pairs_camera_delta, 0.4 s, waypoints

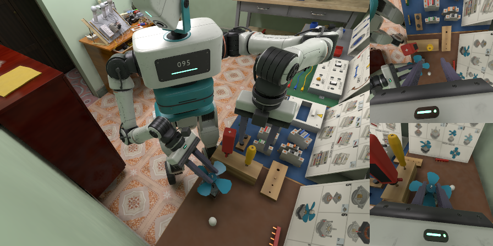R 97 191 685, 71 68 17, -53 68 -51, 32. L 207 56 563, 10 65 75, 87 30 -38, 62. Base. Camera 759, -10 -65 -75

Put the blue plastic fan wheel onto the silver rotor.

R: position x=+0 y=+0 z=+0 grip=+13 | L: position x=+0 y=+0 z=+0 | base forward=+0 left=+0 turn_left=+0.0
